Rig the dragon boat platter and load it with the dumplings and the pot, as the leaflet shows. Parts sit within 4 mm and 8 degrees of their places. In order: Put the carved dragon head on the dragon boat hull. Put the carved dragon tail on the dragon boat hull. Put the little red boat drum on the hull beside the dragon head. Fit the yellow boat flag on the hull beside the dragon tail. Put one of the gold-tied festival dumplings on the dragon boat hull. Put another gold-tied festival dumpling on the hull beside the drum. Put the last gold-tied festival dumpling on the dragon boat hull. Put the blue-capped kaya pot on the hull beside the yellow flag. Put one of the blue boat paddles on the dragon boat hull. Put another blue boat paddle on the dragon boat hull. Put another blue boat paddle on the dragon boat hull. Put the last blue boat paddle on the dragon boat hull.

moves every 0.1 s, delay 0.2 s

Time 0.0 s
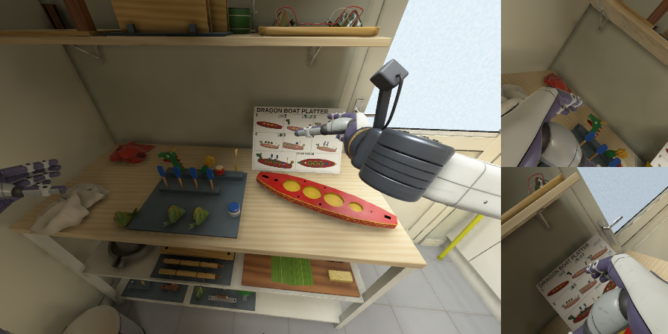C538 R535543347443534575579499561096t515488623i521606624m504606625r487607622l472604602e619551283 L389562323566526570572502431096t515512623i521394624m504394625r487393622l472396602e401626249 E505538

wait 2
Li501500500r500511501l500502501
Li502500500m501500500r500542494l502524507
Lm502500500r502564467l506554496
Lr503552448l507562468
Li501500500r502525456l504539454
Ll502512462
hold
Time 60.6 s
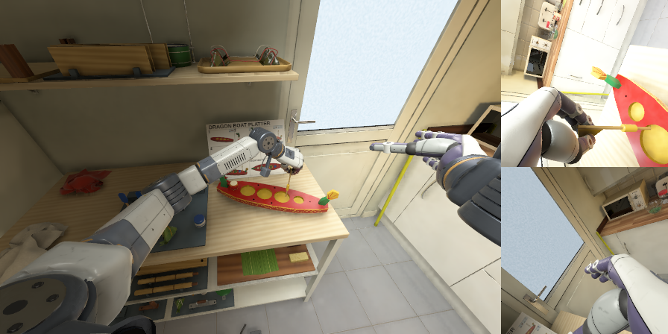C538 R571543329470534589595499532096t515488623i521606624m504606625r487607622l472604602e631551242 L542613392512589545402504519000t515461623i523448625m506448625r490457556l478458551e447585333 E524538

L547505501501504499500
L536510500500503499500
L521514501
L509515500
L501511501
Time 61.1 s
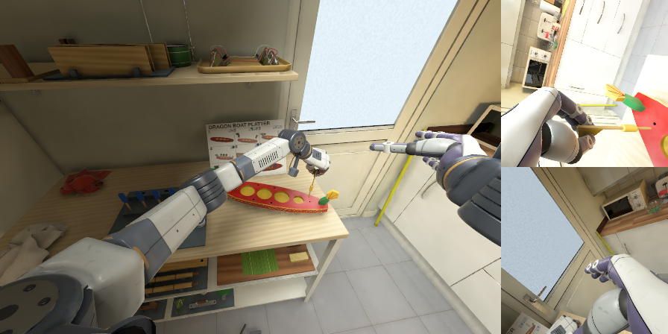C538 R571543329470534589595499532096t515488623i521606624m504606625r487607622l472604602e630551242 L563616392516588544403505525000t515461623i523448625m506448625r490457556l478458551e468582331 E524538

L499505500
hold
Lt500490496i499507497
hold
L500501500500501500500
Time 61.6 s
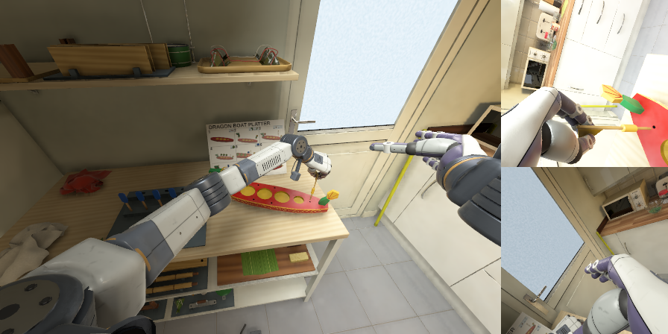C538 R571543329470534589595499532096t515488623i521606624m504606625r487607622l472604602e631551242 L564619392516588544403506525000t515461623i523448625m506448625r490457556l478458551e469583331 E524538

L500502500499504500500
L500504500499505499500i498505498
L500505500499505499500
L500507500
L501507500
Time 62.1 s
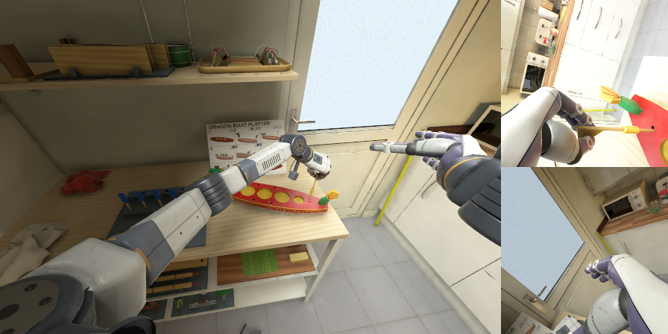C538 R571543329470534589595499532096t515488623i521606624m504606625r487607622l472604602e631551242 L564620392520588542405507530000t515461623i523449625m506448625r490457556l478458551e470584330 E524538

L500509500
L500510500
L499513500
L500513500
L500512500
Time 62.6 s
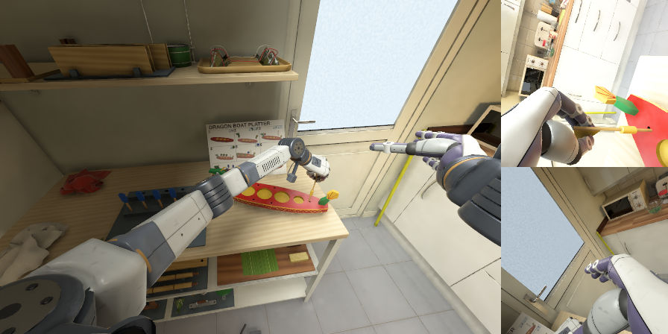C538 R571543329470533589595499532096t515488623i521606624m504606625r487607622l472604602e631551242 L564624392520588542405507531000t513461623i523449625m506448625r490457556l478458551e471585330 E524538

L500509500t503490497m500506497
L500504500t502491498m500504498
L500501500
Lt502491497
Lt502491496i499505498m499505497
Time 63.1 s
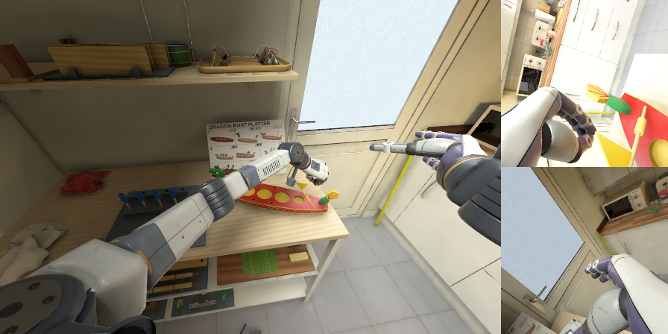C538 R571543329470534589595499532096t515488623i521606624m504606625r487607622l472604602e631551242 L564627392520588542405507531000t514457623i523450624m506450624r490457556l478458551e471586329 E524538

hold
hold
Lt502493498i499504499m500504499r500500499
L500499500t501501501i500501500m501500500l500499499
L500495500r500501501l500500501
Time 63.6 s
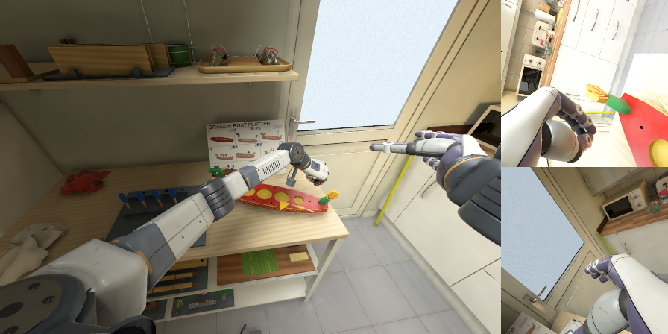C538 R571543329470534589595499532096t515488623i521606624m504606625r487607622l472604602e631551242 L564628392520588542405507531000t515457623i523450625m506450624r490457556l478458550e471586329 E524538

L500491500i500501500m500501500r500501503l501501503
L499488500r500501504
L499488500l501501503
Lm500502499r500501502
Lt501498499
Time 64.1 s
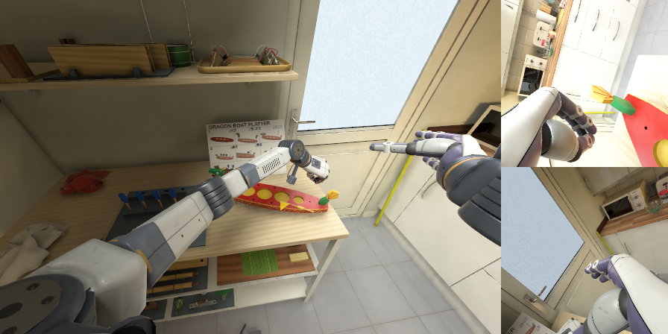C538 R571543329470534589595499532096t515488623i521606624m504606625r487607622l472604602e631551242 L564623392520588542405507531000t515459624i523450625m506449625r490458559l479459554e470585330 E524538

L501500500
hold
hold
hold
Lt500499500i500499500
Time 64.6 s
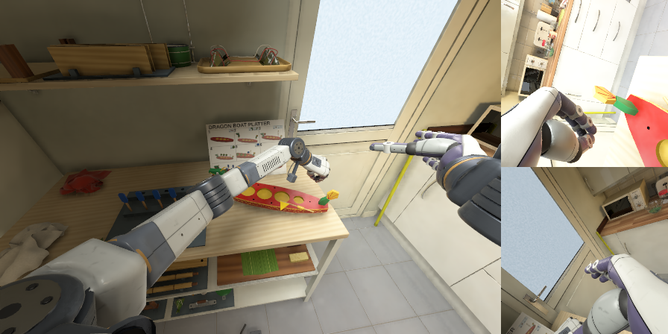C538 R571543329470534589595499532096t515488623i521606624m504606625r487607622l472604602e631551242 L564623392520588542405507531000t515459623i523450625m506450625r490459560l479460554e471585330 E524538

Lt500508503i502488503m499506494
Lt499526504i500472504m498512479r500500502l500500501
Lt499537502i496457501m499511463r500501503l501501502
Lt501538499i492459497m500501459r500501505l500501504
Lt501528497i493472495m501496474r500501504l500501504
Lt501518497i495486496m502496489r500500502l500501502
Lt500510497m501498496r500500501l500500502
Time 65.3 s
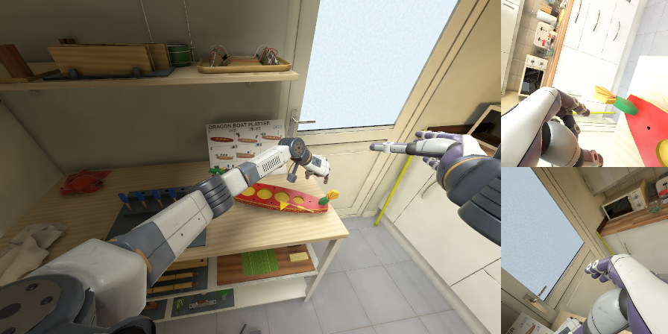C538 R571543329470534589595499532096t515488623i521606624m504606625r487607622l472604602e631551242 L564623392520588542405507531058t515502626i518400626m505459579r490460565l479461558e471585330 E524538

hold
L500497500t500489501i499510501m500499498
L500491500t500485501i499511501
L500483500t500486501i500513500
L500477500i500512491
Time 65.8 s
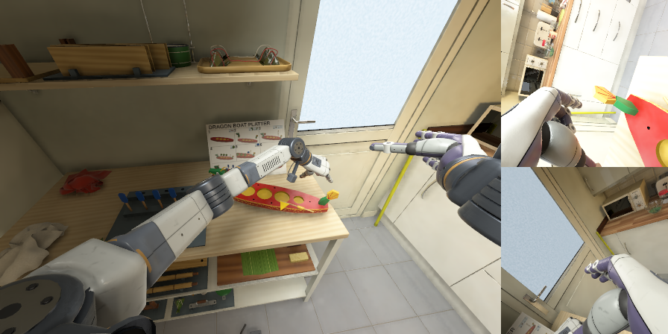C538 R571543329470534589595499532096t515488623i521606624m504606625r487607622l472604602e631551242 L564621392520588542405507531059t515504624i515404625m506457575r490460566l478461560e470584330 E524538

L500479500i500513485
L500488500t500501497i501512484
L500496500t500496494i501510490
Lt501490486i502510496
Lt501489483i501507499
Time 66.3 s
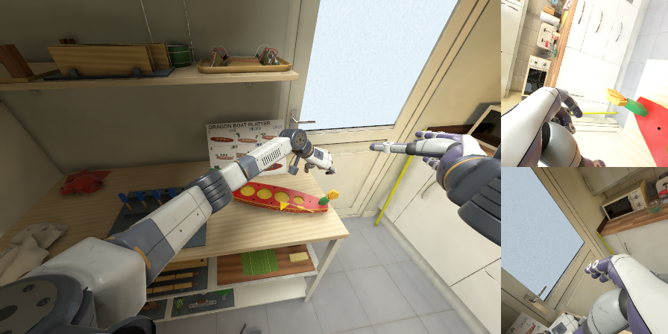C538 R571543329470534589595499532096t515488623i521606624m504606625r487607622l472604602e631551242 L564614392520588542405507531042t515496624i516422609m506457575r490460566l478461560e470581331 E524538

Lt501490487i501505500
Lt500491494i500503500 B503501495
Lt501490498 B509505483
Lt499499499i500503499m500500499l501500499 B518511467
Lt500499500i500501500l501500500 B526517451
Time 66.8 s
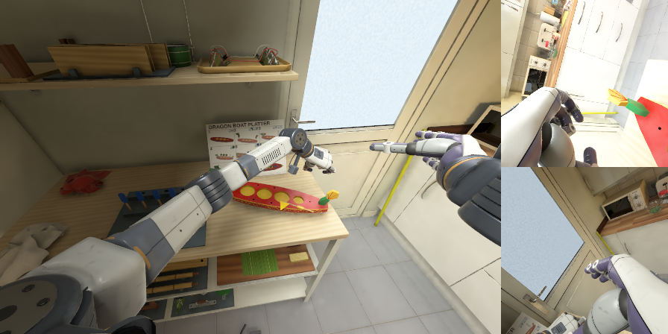C538 R571543329470533589595499532096t515488623i521606624m504606625r487607622l472604602e631552242 L564614393520588542405507531019t517478607i517432608m506457575r490460566l478461560e470581332 E524538

Lt500500501 B532522438
Lt501497500 B534526430
Lt500499500i500501500 B534529427
Lt500496499i500504499m500500499r500500499l500500499 B532529429
Lt500498500i500501500m500500501r499500500l500500499 B528527435
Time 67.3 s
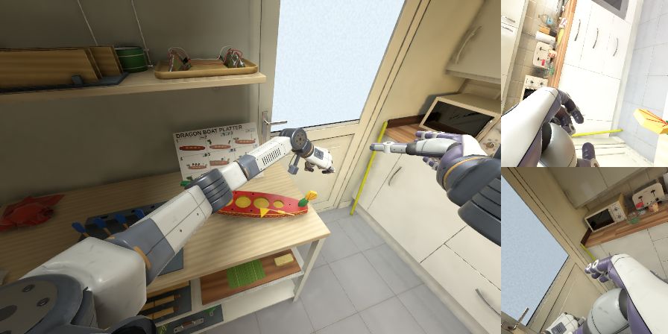C538 R571543329470534589595499532096t515488623i521606624m504606625r487607622l472604602e630551240 L564614392520589542405507531016t517476607i517433607m506457574r490460566l479461560e472581333 E524538

Li500499500m500500501r500500501l500501500 B521524444
Lr500500501l500500501 B514519458
B508511475
hold
hold
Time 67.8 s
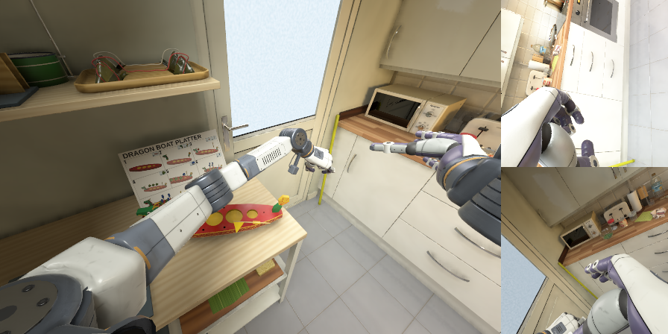C538 R571543329470534589595499532096t515488623i521606624m504606625r487607622l472604602e631551241 L564614392520589542405507531014t517474606i517433607m506457574r490460566l479461560e470581331 E524538

hold
hold
hold
L494501498501502500500
L489500495501505500500
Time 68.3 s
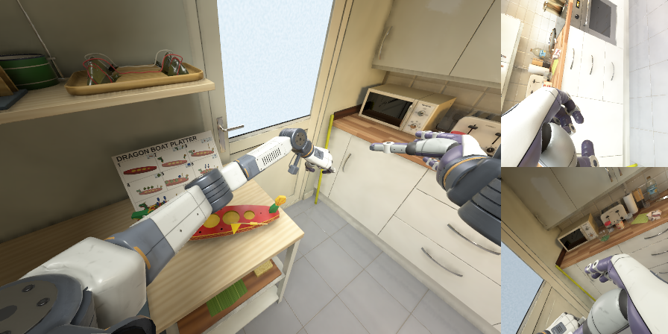C538 R571543329470533589595499532096t515488623i521606624m504606625r487607622l472604602e630551242 L564614392520588542405507531014t517474606i517433607m506457574r490460566l479461560e470581331 E524538

L481500492502509500500
L476500490503512499500
L468503487504515499500
L463502485504517498500
L459502483504519498500
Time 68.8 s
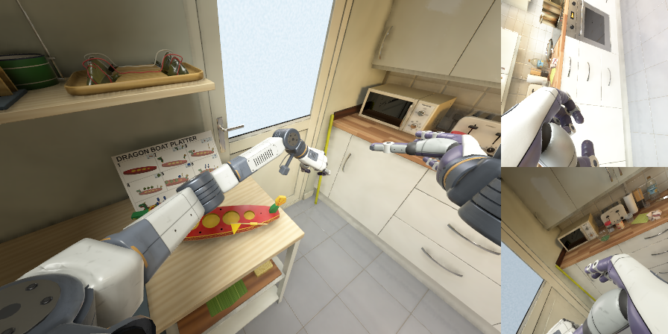C538 R571543329470533589595499532096t515488623i521606624m504606625r487607622l472604602e630551242 L556614389526587543410506543014t517474606i517433607m506457574r490460566l479461560e459586332 E524538

L458503482504520498500
L457505482504521498500
L457507482504521497500
L457508483504520497500
L458510483503520497500
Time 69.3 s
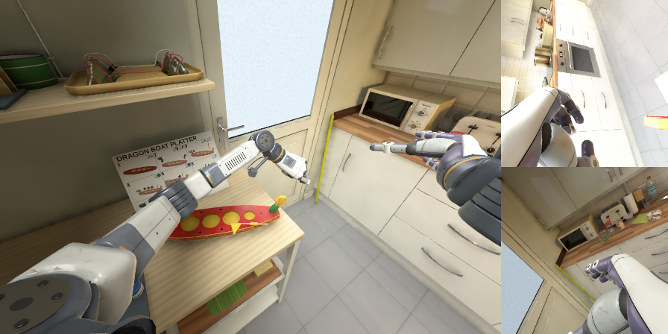C538 R571543329470533589595499532096t515488623i521606624m504606625r487607622l472604602e631551242 L537615380542582538429504570014t517474606i517433607m506457574r490460566l479461560e440592329 E524538

L458513483503520497500
L458516483503521496500
L458518483503521496500e473504490
L458520484502520496500e475503490
L457522483502520496500e477503490
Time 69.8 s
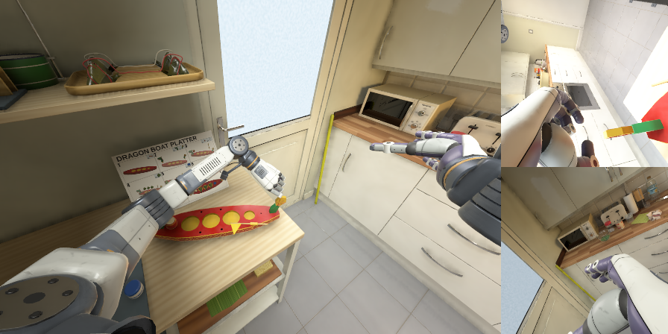C538 R571543329470534589595499532096t515488623i521606624m504606625r487607622l472604602e631551242 L517621370559577527457502590014t517474606i517433607m506457574r490460566l479461560e425596324 E524538

L459524484501520495500
L460527484501520495500
L464530485501519495500
L474533487501516497500
L484534490500512498500
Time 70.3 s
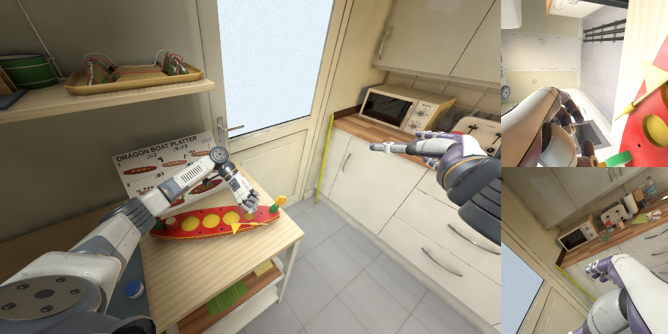C538 R571543329470534589595499532096t515488623i521606624m504606625r487607622l472604602e631551242 L496634360571570505492500600014t517474606i517433607m506457574r490460566l479461560e416598318 E524538

L495530494500507499500
L502522498
L504513499
hold
hold
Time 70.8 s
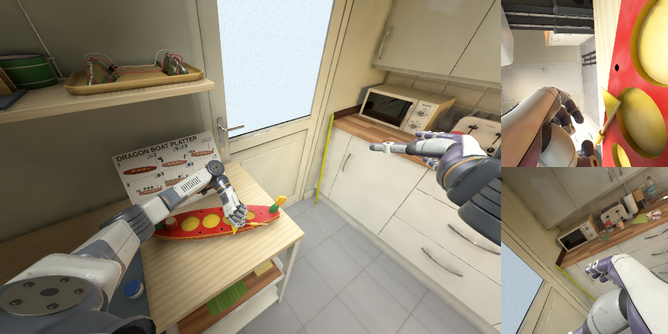C538 R571543329470534589595499532096t515488623i521606624m504606625r487607622l472604602e631551242 L492646357573568497504500600014t517474606i517433607m506457574r490460566l479461560e418602317 E524538

hold
hold
hold
L501500500500501500500
L504504500500502498500
L509508500500502497500
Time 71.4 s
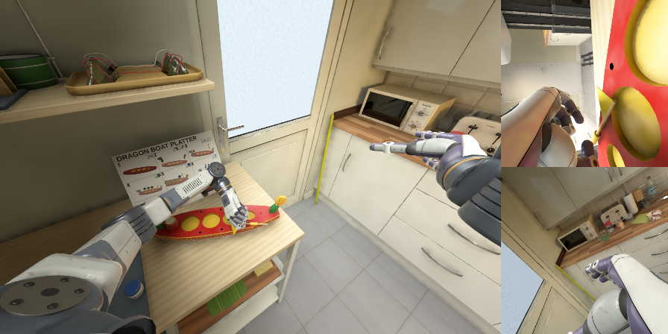C538 R571543329470534589595499532096t515488623i521606624m504606625r487607622l472604602e631551242 L493646357573568497504500600014t517474606i517433607m506457574r490460566l479461560e418602317 E524538

L514513499500501497500
L517515499500501498500
L517515499
L513511499
L507506499
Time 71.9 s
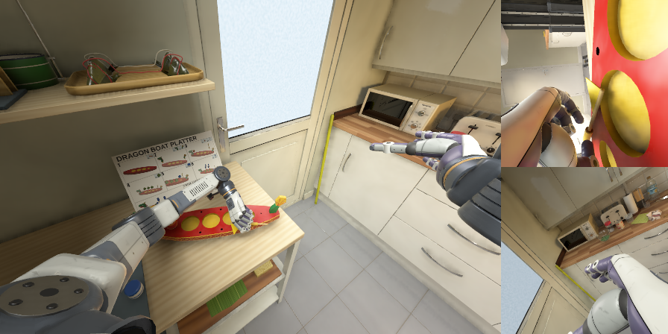C538 R571543329470534589595499532096t515488623i521606624m504606625r487607622l472604602e631551242 L500653357576565495506500600014t517474606i517433607m506457574r490460566l479461560e425605317 E524538

hold
hold
Lt502501501
hold
Lt502496501i500505500
hold
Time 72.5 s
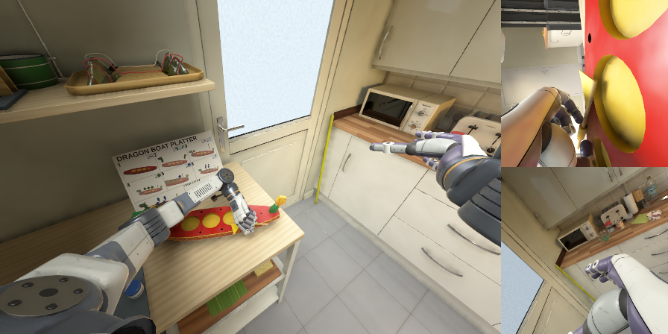C538 R571543329470534589595499532096t515488623i521606624m504606625r487607622l472604602e631551242 L501653357576565496506499600013t516473605i517433607m506457574r490460566l479461560e426605318 E524538

hold
Li501505500
Lt502498500i501505500
Lt502502500
Li500505500
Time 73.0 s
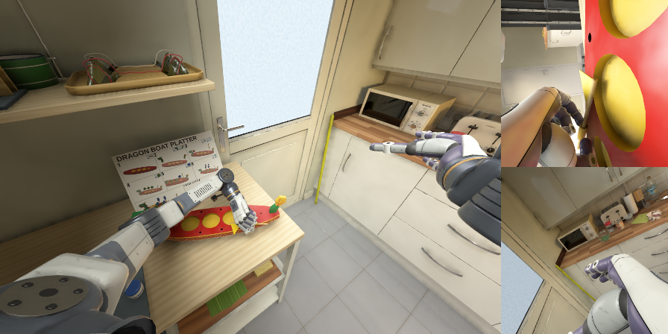C538 R571543329470534589595499532096t515488623i521606624m504606625r487607622l472604602e631552242 L501653357576565496506499600007t516470606i518440608m506457574r490460566l479461560e426605318 E524538

Li500502500
Lt502498500i500501499m500500499r500500499l500500499
Lt502495500i501502498m500500497r500500497l500500497
Lt502493499i501504497
Li501505498m500500497r500500497l501500497
